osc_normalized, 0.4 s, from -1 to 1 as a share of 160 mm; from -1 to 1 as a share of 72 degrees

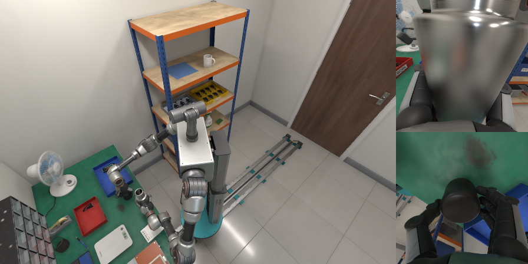R 600 -42 834, 0 0 -100, 99 -13 0, 69, tips 0 -47 145, 23 34 147, 0 40 147, -23 31 147. L 458 37 912, 45 -89 0, -89 -45 1, 23, tips 0 24 143, 23 -16 143, 0 -16 143, -23 -18 144. Base. Camera 102 701 2237, -8 -68 -72, -99 14 -2

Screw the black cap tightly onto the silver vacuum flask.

[-0.092, 0.070, 0.565, 0.002, 0.002, 0.216, 0.14, 0.000, 0.000, 0.000, 0.000, 0.000, 0.000, 0.000, 0.000, 0.000, 0.000, 0.000, 0.000, -0.002, -0.001, -0.001, 0.000, 0.000, 0.000, 0.88, 0.000, 0.000, 0.000, 0.000, 0.000, 0.000, 0.000, 0.000, 0.000, 0.000, 0.000, 0.000, 0.000, 0.000, 0.000]
